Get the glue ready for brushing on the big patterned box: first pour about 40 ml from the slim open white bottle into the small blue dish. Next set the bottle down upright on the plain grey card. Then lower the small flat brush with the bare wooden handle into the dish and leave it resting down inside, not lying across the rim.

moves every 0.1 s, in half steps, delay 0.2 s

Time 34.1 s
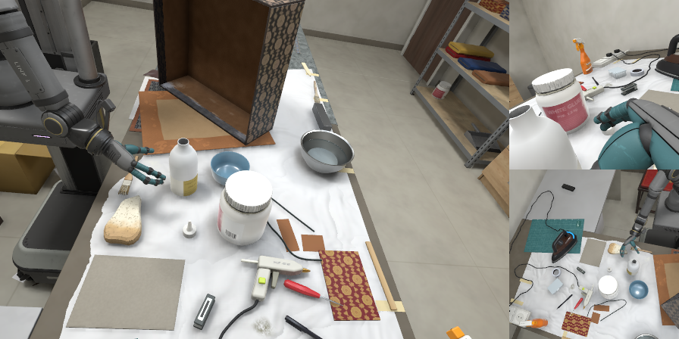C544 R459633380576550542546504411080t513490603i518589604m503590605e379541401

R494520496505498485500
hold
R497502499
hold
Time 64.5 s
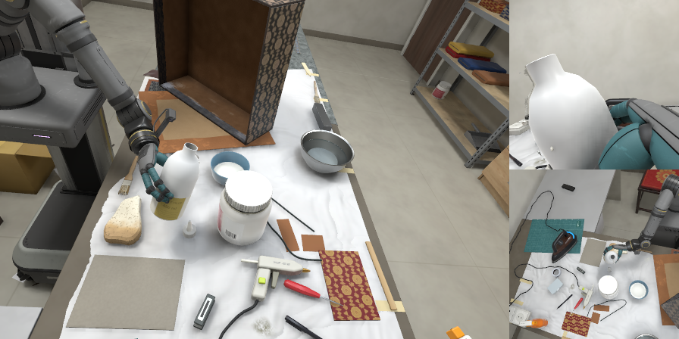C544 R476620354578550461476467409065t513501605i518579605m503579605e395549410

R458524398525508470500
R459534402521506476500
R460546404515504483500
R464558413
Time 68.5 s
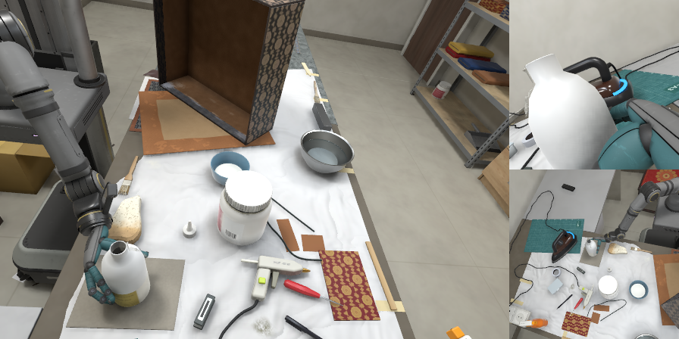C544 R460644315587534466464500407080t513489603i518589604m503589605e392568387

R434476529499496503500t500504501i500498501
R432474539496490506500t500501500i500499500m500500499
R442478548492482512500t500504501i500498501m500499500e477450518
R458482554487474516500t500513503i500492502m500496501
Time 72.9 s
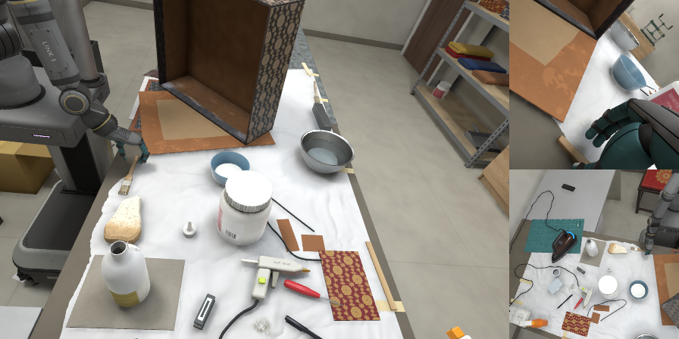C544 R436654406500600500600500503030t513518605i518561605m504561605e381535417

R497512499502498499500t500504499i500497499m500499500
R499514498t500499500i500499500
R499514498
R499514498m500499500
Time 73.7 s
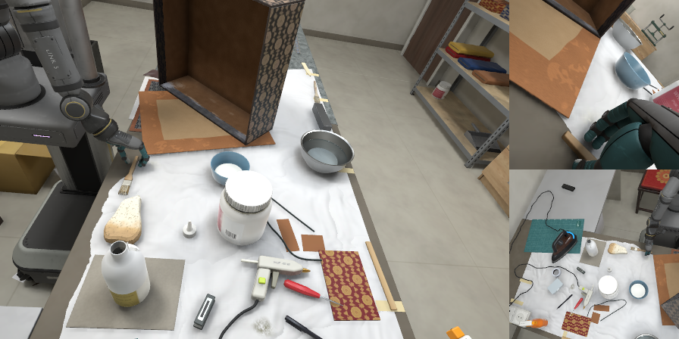C544 R435658406500600500600500504023t513521604i518557605m504558605e385538416

hold
hold
hold
Ri500501500
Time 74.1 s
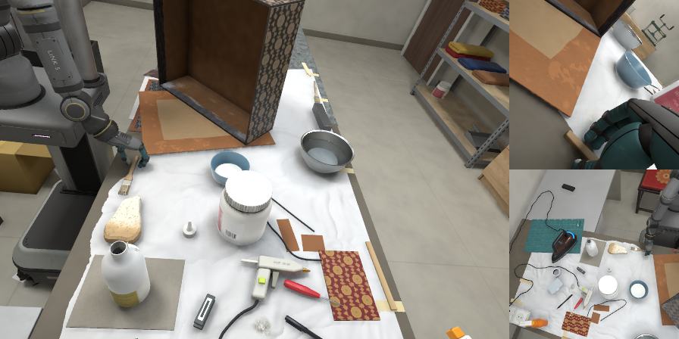C544 R435658406500600500600500504023t513521604i518557605m504557605e385538416

hold
Rt500502500i500498500m500497500
Rt500504500i500496500m500495500
Ri500496500m500495500
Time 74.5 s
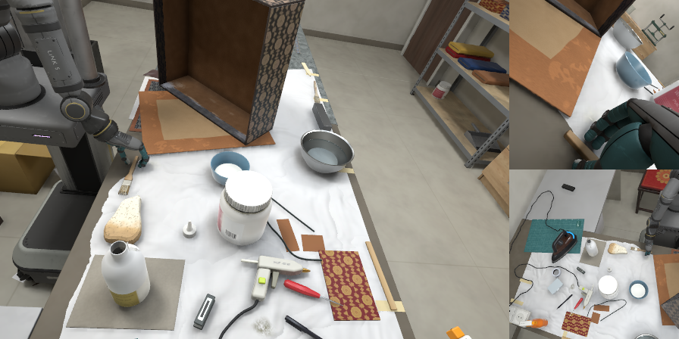C544 R435658406500600500600500504024t513521604i518558605m504558605e385538416

Rt500504500i500496500m500495500
Ri500496500m500495500
Rt500503500i500496500m500495500
Rt499503500i500496500m500495500
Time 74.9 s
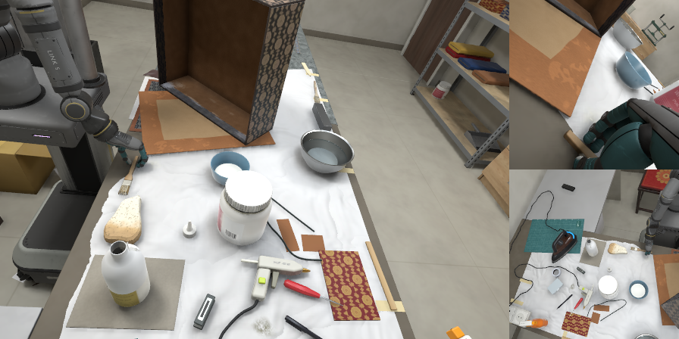C544 R435658406500600500600500504016t513525604i518554605m504553605e385538416

Rt499499500i500495500m500500499
Ri500495500m500501499
Rt500499500
Rt501515496i499493497m500494499
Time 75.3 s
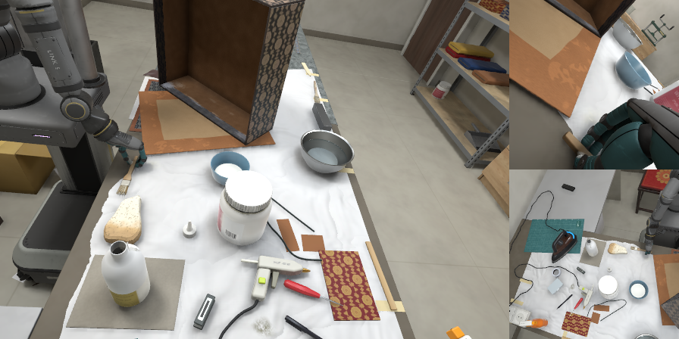C544 R435658406500600500600500504010t513526605i518549605m504549606e385538416

Rt503529488i499485492m500489496
Rt505537481i499479488m500487494
Rt505535481i498479488
Rm502487493
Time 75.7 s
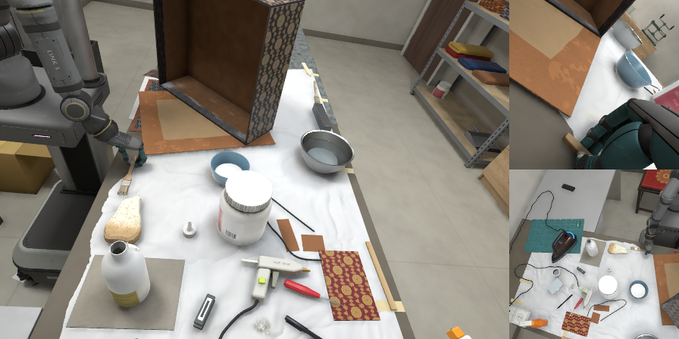C544 R435658406500600500600500504007t513527604i518546605m503548605e385538416

hold
Ri499478488
hold
hold
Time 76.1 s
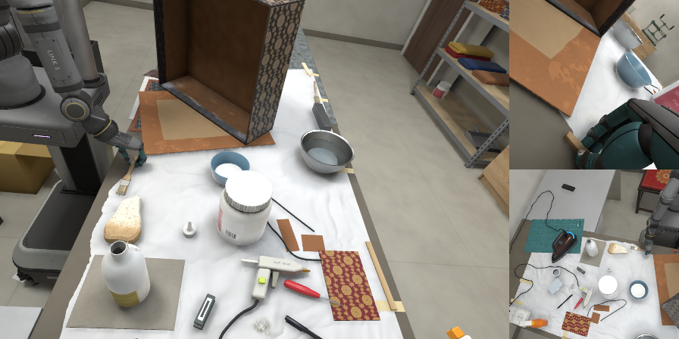C544 R435658406500600500600500504006t513529604i518547605m505548605e385538416

R497490499
R500480500
R509462501502502499500
R520450502504506498500
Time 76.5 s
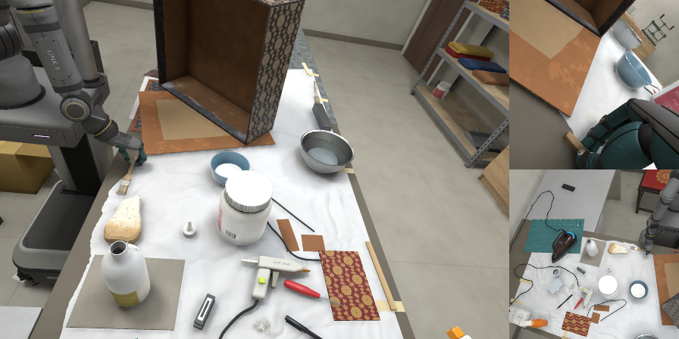C544 R435658406500600500600500504006t513529604i517547605m507547605e385538416

R545440505507512497500
R568436508509518496500
R594436513514524492500
R608440516516528491500
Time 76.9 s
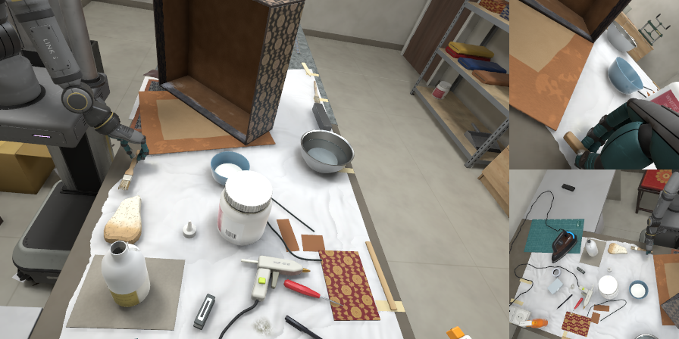C544 R438652407500600501600500502006t513529604i517546605m507547605e380534418

R618444518518530491500
R622446519520530492500m498486492
R622446517520530492500
R622448517520532490500
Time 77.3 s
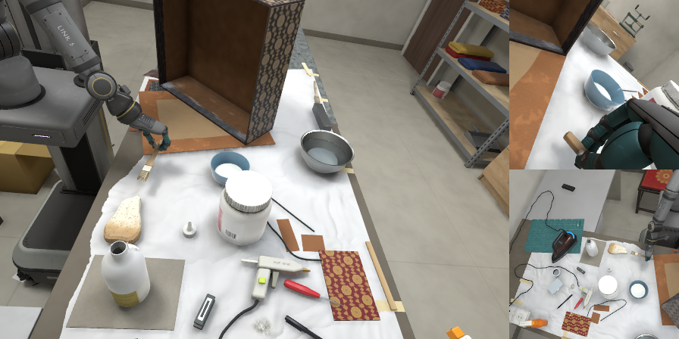C544 R456641409505599510599496486006t513529604i517546605m507547605e379534417

R622454517520532490500i499478488m504490495
R621464519518530491500e555542497
R620474518518530491500
R619484516518530491500m500488493
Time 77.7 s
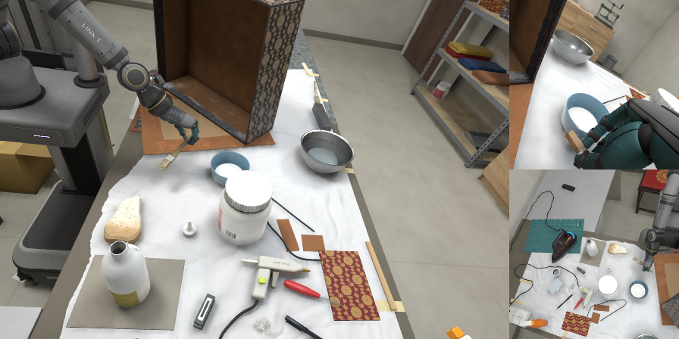C544 R477633412513597519594494468005t514528604i517547605m502546604e385539413

R620490518518530491500
R618492518518530491500
R609494518516528491500
R595494515514524492500m497486492
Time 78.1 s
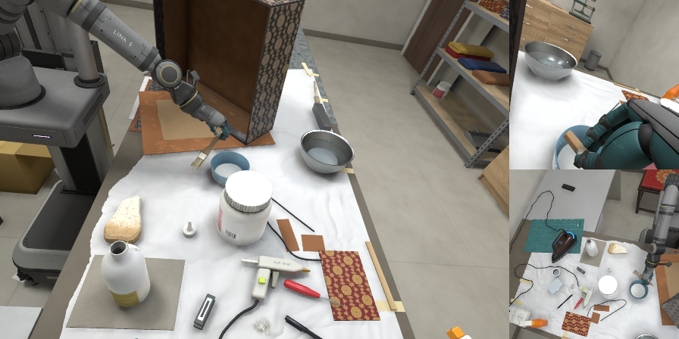C544 R495629415520594526588494453006t514528604i518546605m507547605e395548412

R572496511510518494500
R549496508508512494500
R526498505
R511498500501504497500i498479489m499487493
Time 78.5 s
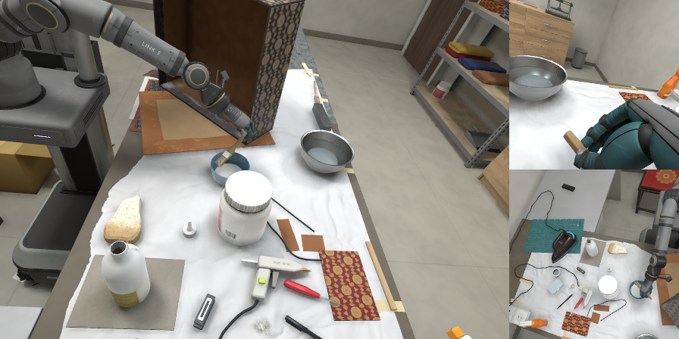C544 R515628418529591531579496438006t514528604i518546605m505547605e405560415

hold
R500498500
Rt503534481i498478488m504490495
hold
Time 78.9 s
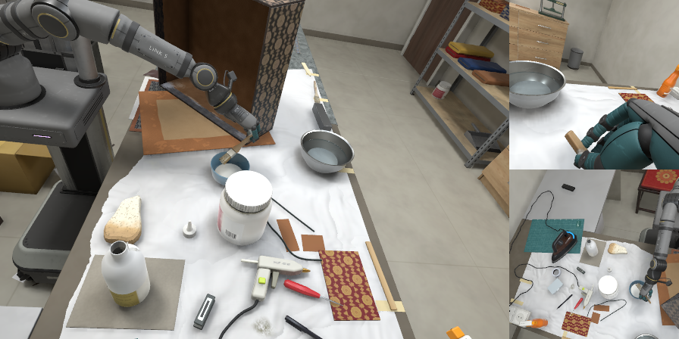C544 R518628418531590532577496436005t514528604i517547605m500546604e407563416

R497502497
R497510497499500498500t502533482m500487493
R497524493
R496540491500500496500
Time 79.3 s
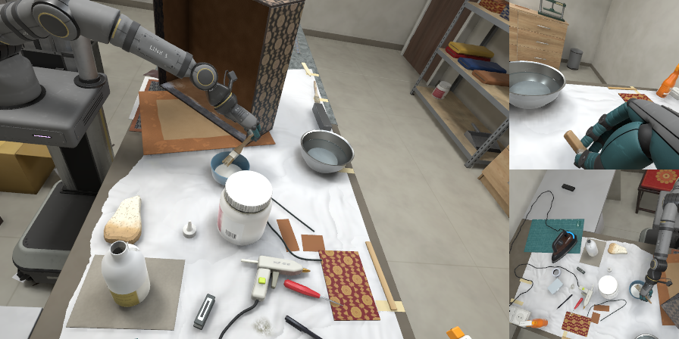C544 R519628418532590531576496436006t514529604i519547605m505547605e407563417

R495552489500502494500
R495558489499502492500
R495552489
R496542491
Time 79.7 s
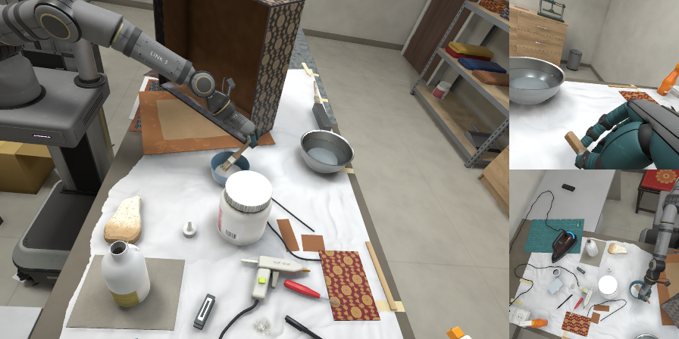C544 R518633417533589531576494436005t513529604i519547605m500547605e408565418

R497530493499500498500
R498518496
R499508498499500498500
hold
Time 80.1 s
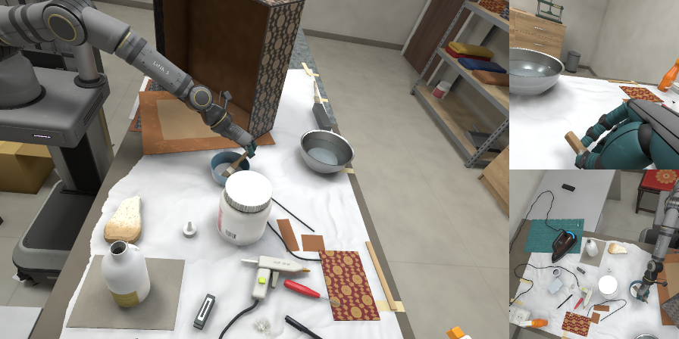C544 R518642416536588530576492435005t513529604i519547605m500547605e410568420

Rm504486492
hold
hold
hold
